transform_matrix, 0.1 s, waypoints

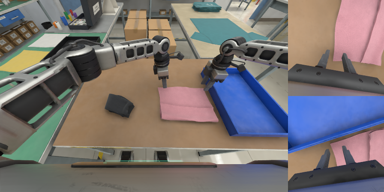R 464 -337 846, -7 1 -100, -99 9 7, 40. L 481 -116 847, -10 -25 -96, -99 10 7, 40. Base. Head 0 55. Camera 112 0 1247, 57 0 -82, 0 -100 0
right matrix: -0.090 -0.994 -0.069 0.464 -0.996 0.090 0.008 -0.337 -0.001 0.069 -0.998 0.846; gripper: 0.040
left matrix: -0.079 -0.992 -0.095 0.481 -0.963 0.100 -0.249 -0.116 0.257 0.072 -0.964 0.847; gripper: 0.040
base: 0.000 0.000 0.000
head: 0.000 0.960

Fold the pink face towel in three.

right matrix: -0.091 -0.994 -0.069 0.465 -0.996 0.090 0.008 -0.332 -0.002 0.069 -0.998 0.834
left matrix: -0.078 -0.992 -0.095 0.474 -0.964 0.099 -0.248 -0.112 0.256 0.072 -0.964 0.837
head: 0.008 0.956
